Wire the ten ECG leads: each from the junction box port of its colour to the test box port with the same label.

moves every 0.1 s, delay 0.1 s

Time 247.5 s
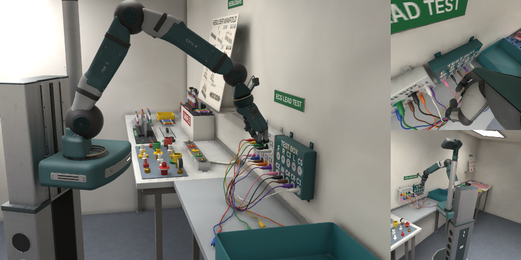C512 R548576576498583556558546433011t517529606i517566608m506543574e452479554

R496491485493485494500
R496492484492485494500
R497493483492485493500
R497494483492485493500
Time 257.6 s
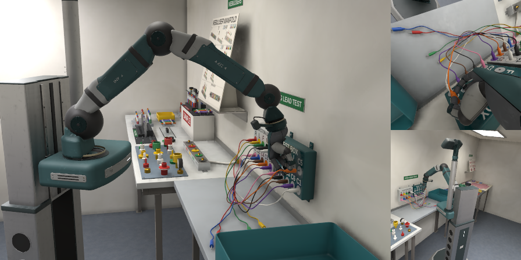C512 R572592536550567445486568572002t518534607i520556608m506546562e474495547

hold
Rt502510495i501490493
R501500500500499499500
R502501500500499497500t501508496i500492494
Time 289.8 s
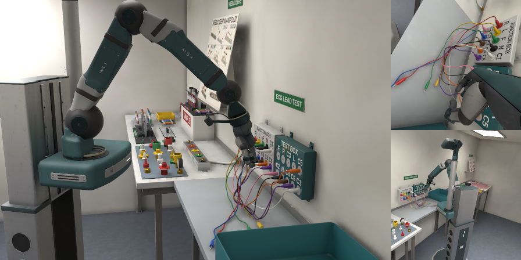C512 R541592542518579442543547577011t517527606i518564607m506543574e453480549

R491516491506516494500t500500501i499503501m500500501
R492517491507516494500
R493518492507516494500
R493519492507516494500
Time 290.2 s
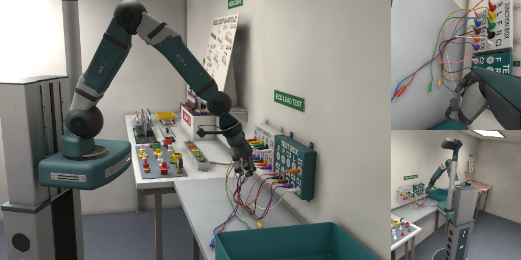C512 R537599538512584446564535568010t517529606i518565607m506543574e454480547

R493520492507516493500
R494521492507515493500
R494522492508515493500
R495524493508515493500
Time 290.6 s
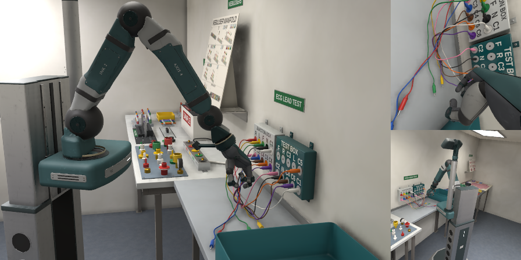C512 R535607535508588453579523556011t517529606i518565607m506543574e457482545

R496528494508515493500
R498532495509514493500
R502538497508512493500
R504541499506509494500
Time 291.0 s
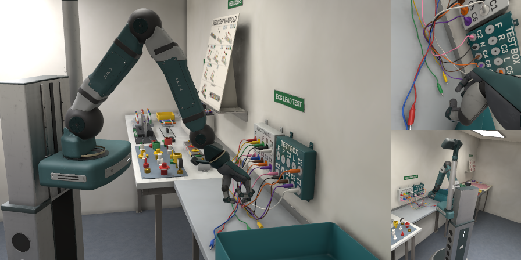C512 R533621533508593463593506537011t517529606i518565607m506543574e469490542

R505536501504505496500
R506526502502502498500
R503513501
hold
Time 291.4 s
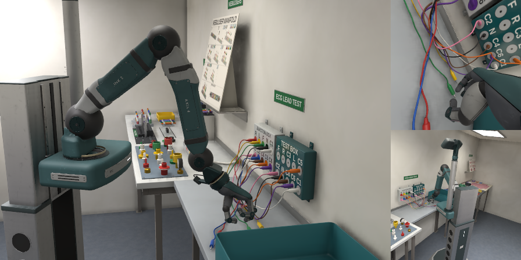C512 R535634534510594468595501530011t517529606i518565607m506543574e478499541

hold
hold
hold
R508503501
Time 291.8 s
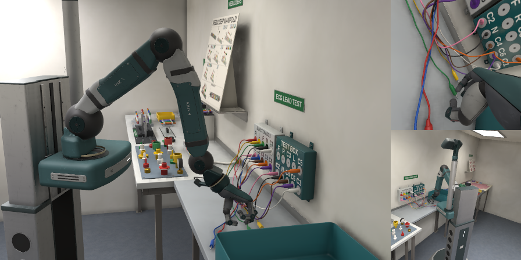C512 R535635534510594468595500530011t517529606i518565607m506543574e478499541

R516505502
R520505503500499500500
R522504504
R522502505500498500500
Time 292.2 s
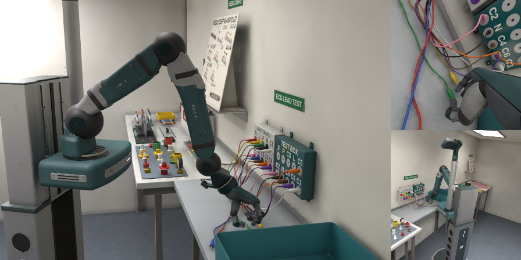C512 R543637535510594468595500532011t517529606i518565607m506543574e482503542

R522501506500498500500
R519502507500498500500
R514503507
R507503508500498499500
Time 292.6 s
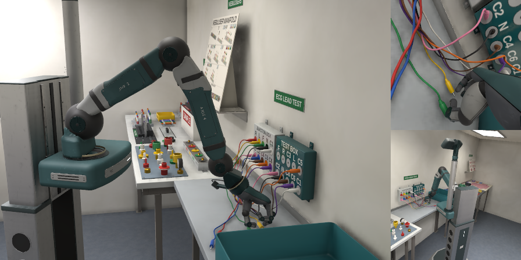C512 R551638537511594468594501534011t517529606i518565607m506543574e484506543

R503504510500498499500
R500504511
R498504510501499500500
R498504509
